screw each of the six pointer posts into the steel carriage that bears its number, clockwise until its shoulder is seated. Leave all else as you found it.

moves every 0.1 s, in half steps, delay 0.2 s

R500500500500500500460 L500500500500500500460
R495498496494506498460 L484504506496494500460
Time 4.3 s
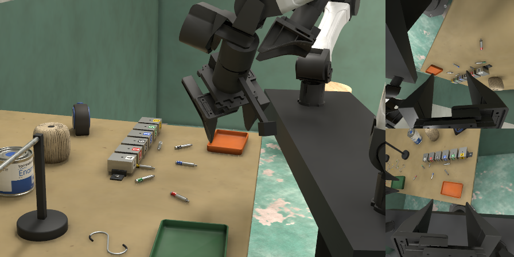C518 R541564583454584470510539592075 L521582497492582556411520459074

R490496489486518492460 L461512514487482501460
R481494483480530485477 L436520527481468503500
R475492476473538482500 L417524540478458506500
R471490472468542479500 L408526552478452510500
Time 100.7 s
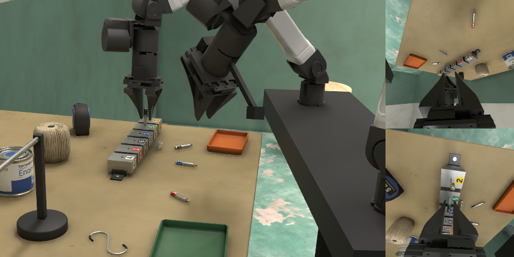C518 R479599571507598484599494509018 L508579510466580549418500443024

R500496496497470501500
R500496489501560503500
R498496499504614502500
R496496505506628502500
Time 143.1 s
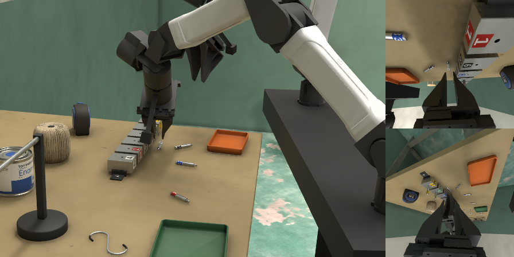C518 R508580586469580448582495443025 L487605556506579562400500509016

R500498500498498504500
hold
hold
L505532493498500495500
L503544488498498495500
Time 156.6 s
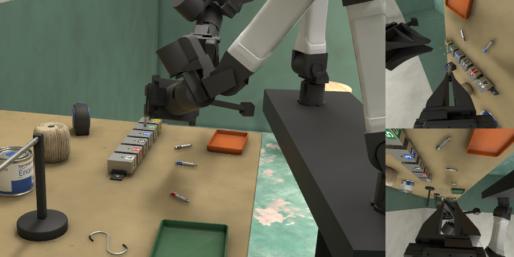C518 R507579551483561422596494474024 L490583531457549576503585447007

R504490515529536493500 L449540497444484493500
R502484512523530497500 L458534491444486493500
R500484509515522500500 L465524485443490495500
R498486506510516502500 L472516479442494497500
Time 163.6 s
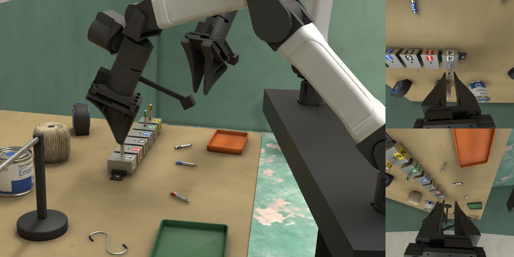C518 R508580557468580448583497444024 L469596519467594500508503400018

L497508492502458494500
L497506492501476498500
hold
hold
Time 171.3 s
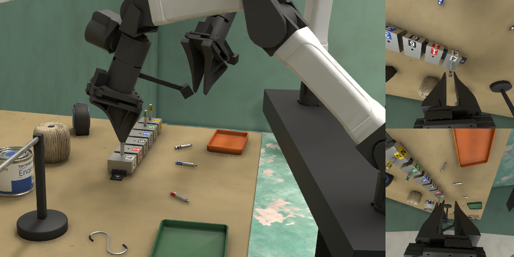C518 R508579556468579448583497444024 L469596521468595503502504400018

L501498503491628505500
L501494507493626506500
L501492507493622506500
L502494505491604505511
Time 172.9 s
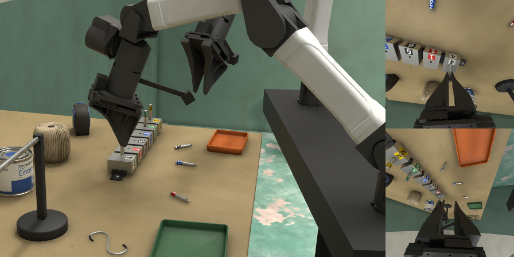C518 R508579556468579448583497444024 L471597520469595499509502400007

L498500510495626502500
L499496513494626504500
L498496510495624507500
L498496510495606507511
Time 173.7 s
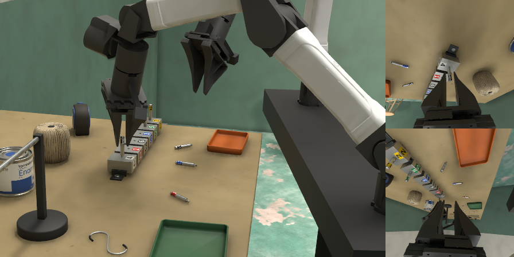C518 R508579556468579448583497444024 L470597521481595524412494452018

L499490502510376498500
L500486500511376500500
L499484502511378500500
L497488501509396500482
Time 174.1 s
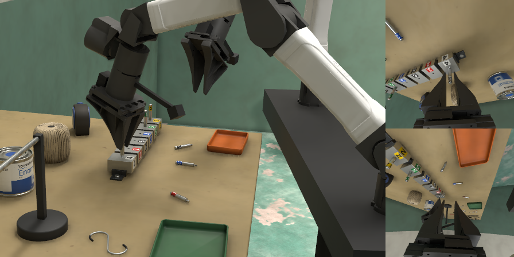C518 R508579556468579448583497444024 L470598520470595507477500403018

L498492504504474502500
L498504506497556503500
R498492499499502502500 L497508507494606504500
L497508507494620504500
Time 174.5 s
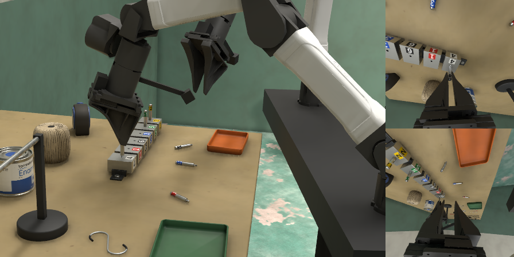C518 R508579556468579448583497444024 L470597520469595500509503400007

L497504507496624505500
L497502507494626504500
L498500510493624506500
L499500508493608506511
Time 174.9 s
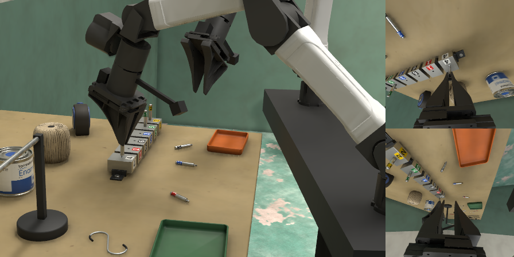C518 R508579557468579448583497444024 L470597520475595519434497425007

L498504506497528503500
L497506503500446500500
L497508503505394498500
L502510501508380497500
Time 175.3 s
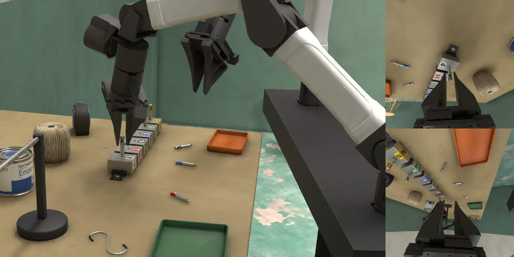C518 R508579556468579448583497444024 L470596520483595525409494460018

L506502502509374495500
L504490502510374498500
L499486502509378500500
L498490504508398501482
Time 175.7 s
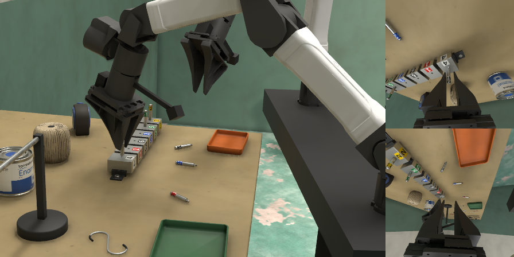C518 R508579556468579448583497444024 L470598520470595507479501402018

L499496508504474502500
L501506507497558501500
L499508508495606502500
L500508509495620502500
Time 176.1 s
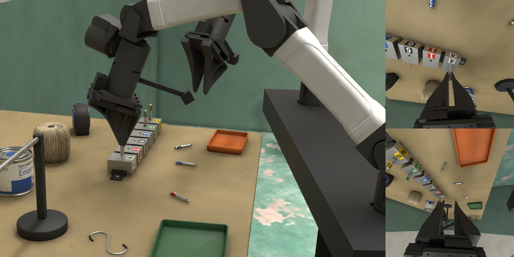C518 R508579556468579448583497444024 L470597520469595499509502400007

L499504508495626502500
L500500509494626504500
L500500509493624506500
L499500506493604506511
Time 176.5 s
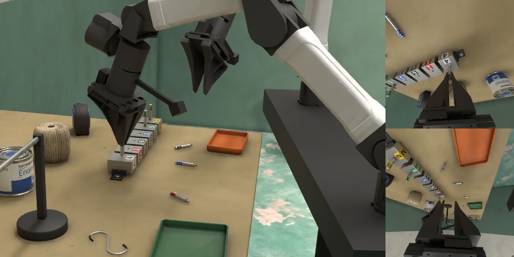C518 R508579556468579448583497444024 L470597520475595519433497425007

L500502504495530502500
L497506501497450501500
L498508499503396499500
L501506498508380497500
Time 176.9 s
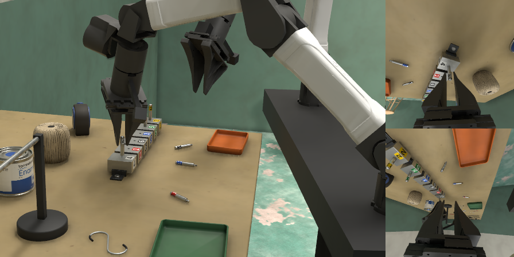C518 R508579556468579448583497444024 L470597521483595525409495460018

L503494499510374498500
L501484503509376500500
L499480502509380500500
L497482501510390502500
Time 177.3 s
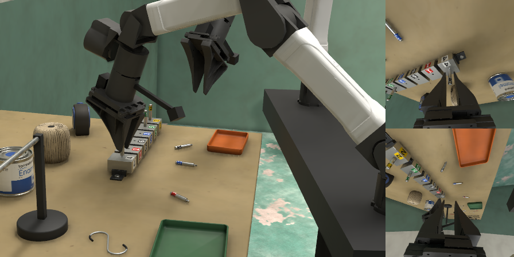C518 R508579556468579448583497444024 L470599520471595510468500405018

L497490503507428503500
L499496502502468501500
hold
hold
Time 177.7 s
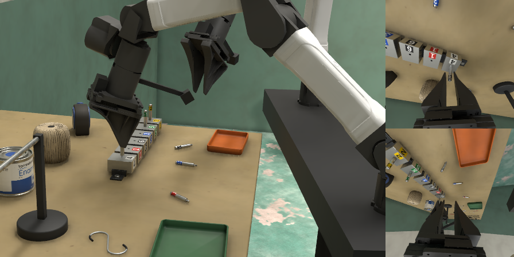C518 R508579557468579448583497444024 L470597520469595496529505404018

L497504497497542501482
L493508495495588502500
L496506498492616503500
L497502501492624503500
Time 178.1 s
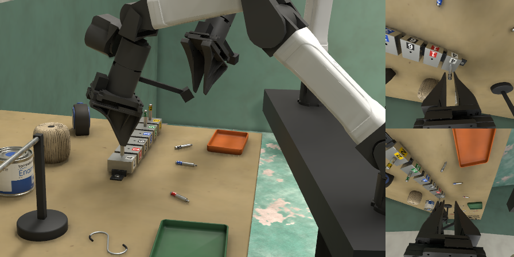C518 R508579556468579448583497444024 L470597519469595502502503400007

L501500507491628505500
L503496512493628506500
L502494510493624506500
L501494507493606506511
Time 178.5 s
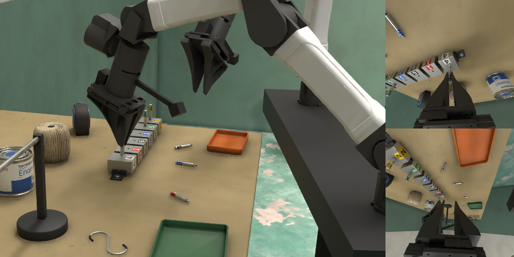C518 R508579556468579448583497444024 L470597521477595521426497433007

L500498504494530504500
L499502502497450501500
L499504502504396500500
L499502497508378497500
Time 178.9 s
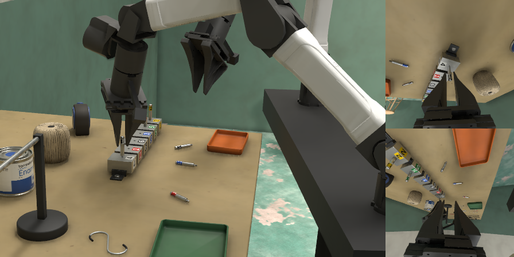C518 R508579556468579448583497444024 L470597521483595525409494460018

L499492493508374497500
L493482491509372500500
L492482492511378500500
L492488494510396502482
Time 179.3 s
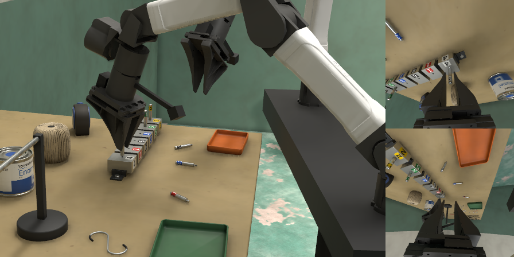C518 R508579556468579448583497444024 L470598519470595507478500402018

L494496498504470502500
L496502498497554501500
L496504498494606504500
L497504501494622504500
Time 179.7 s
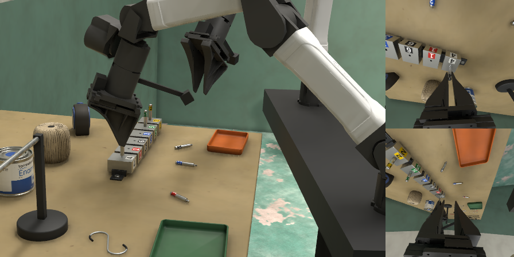C518 R508579556468579448583497444024 L469597519469595502502503400007

L501502507492628503500
L503498512492628503500
L502498510491624505500
L503498508493604506511
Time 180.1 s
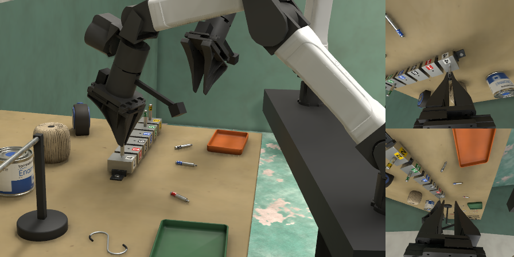C518 R508579556468579448583497444024 L470597520475595519433497426007

L500502504496530505500
L499504502497448501500
L501506503503396497500
L503502499508378497500
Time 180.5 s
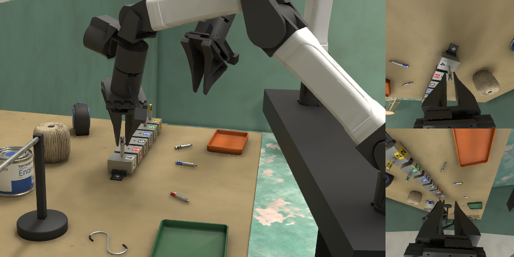C518 R508579556468579448583497444024 L469597521482595526409494460018

L500496491511374496500
L497486488510372498500
L495480491509376500500
L492482494508396501482
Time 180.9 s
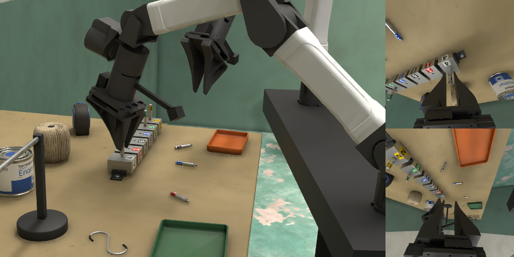C518 R508579556468579448583497444024 L470599519470595507478501402018

L492492499506472502500
L496506500497554501500
L497510501494606504500
L497510503494620504500
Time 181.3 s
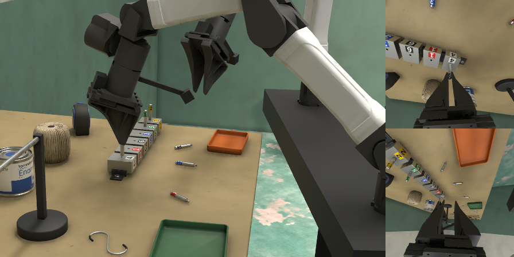C518 R508579556468579448583497444024 L470596519469595502501503400007

L499508508491628505500
L501502513491628505500
L500502509491624505500
L500502509491606505511
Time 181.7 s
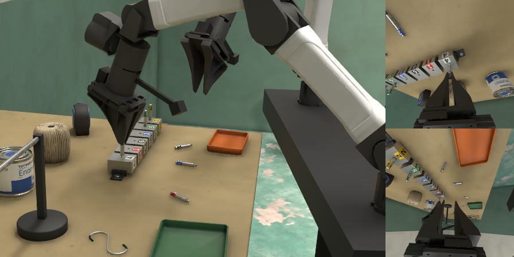C518 R508579556468579448583497444024 L470596520475595519434497425007

L499504506497530503500
L498508504500448500500
L499510502505396498500
L503508499508378497500
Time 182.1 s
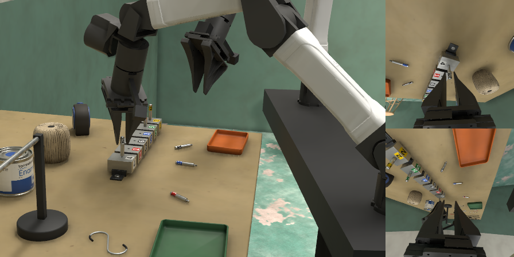C518 R508579556468579448583497444024 L469596521481595524412494453018

L501496492511372496500
L495482487510370498500
L493478491511376500500
L492480494510394502482
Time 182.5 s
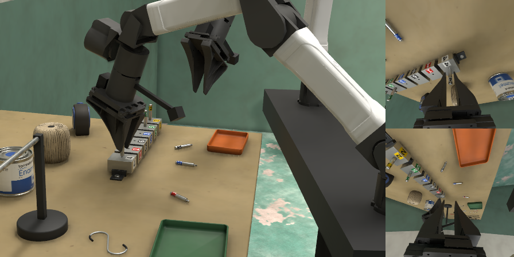C518 R508579556468579448583497444024 L470599520471595510468500405018

L493492497503472503500
L494496498497554503500
L494498499494604504500
L495498502494622504500
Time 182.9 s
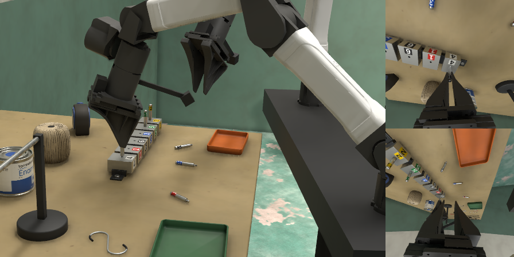C518 R508579556468579448583497444024 L470598519469595501502502400007

L499494508495628507500
L501490513495630507500
L500490511493622506500
L500490511493606506511
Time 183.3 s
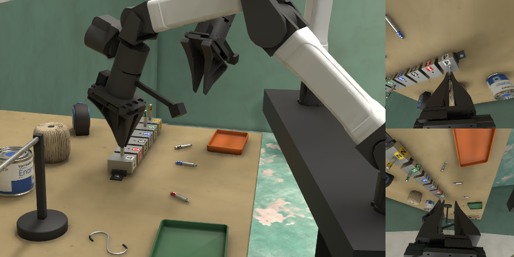C518 R508579556468579448583497444024 L470598520477595521426497433007

L499492508498530506500
L498496506501448503500
L500498504505396498500
L500494500510378498500
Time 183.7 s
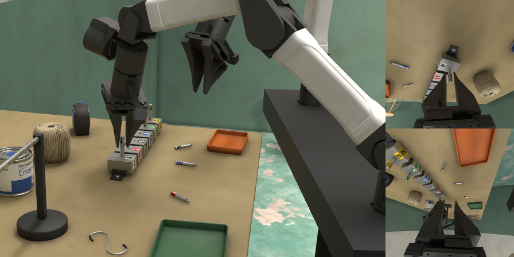C518 R508579556468579448583497444024 L470598520483595525409494460018

L496490494510372498500
L495486491509374500500
L493484491511376500500
L493488491509388500500
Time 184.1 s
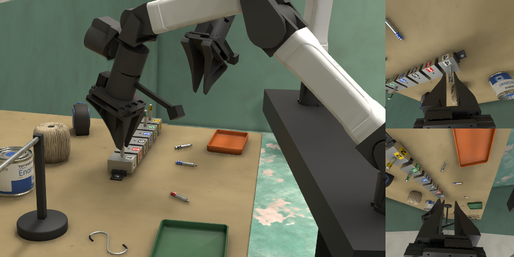C518 R508579556468579448583497444024 L470598520470595507478500402018

L492488492506428501500
L491492496501468503500
hold
hold
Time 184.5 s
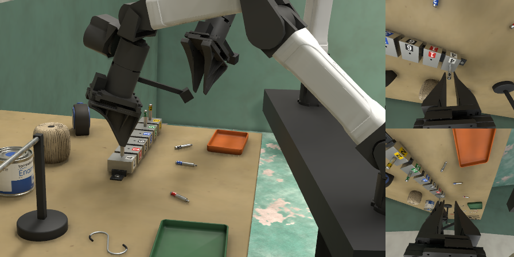C518 R508579556468579448583497444024 L469596519470595496530505405018

L504510506497544501482
L509514515495592502500
L508512512492620503500
L507512509491626500500
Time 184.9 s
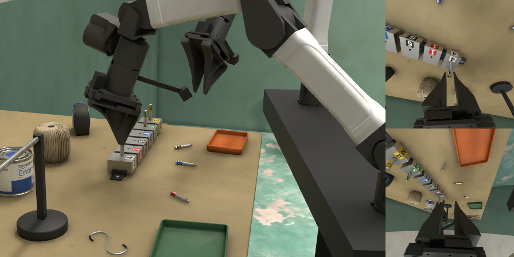C518 R508579556468579448583497444024 L469596520468595500512504401007

L507508509491628500500
L506504507491626500500
L503502499490620502500
L499504493489602504511
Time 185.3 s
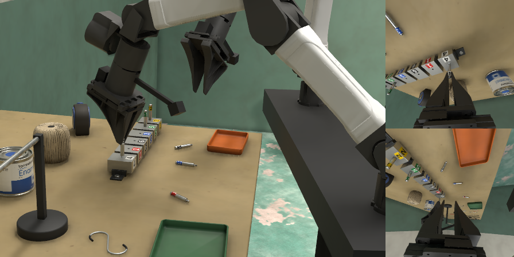C518 R508579556468579448583497444024 L469596521476594522426496433007

L497506488492526503500
L498510490498444499500
L499510493504394495500
L501504494509378495500
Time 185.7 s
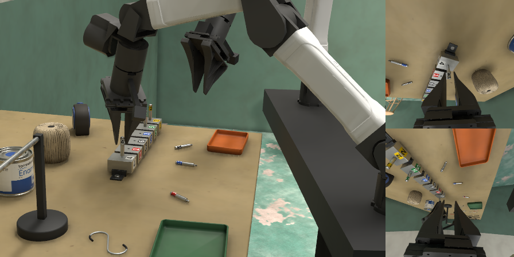C518 R508579556468579448583497444024 L469597520480595524413494451018

L504494506510376498500
L505490509510376498500
L503486508509380500500
L499488506508400501482
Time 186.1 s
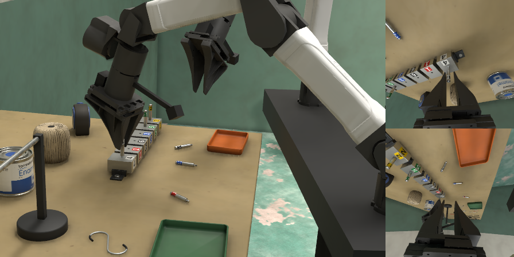C518 R508579556468579448583497444024 L470598520470595510468500405018

L499498508504474502500
L501508507497556501500
L500508511495608502500
L500508511495622502500
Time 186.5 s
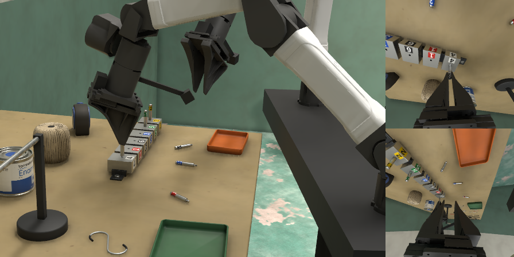C518 R508579556468579448583497444024 L470596520468595499509502400007

L500504509494628504500
L500500509494628504500
L497500503493624506500
L494500498493604506511
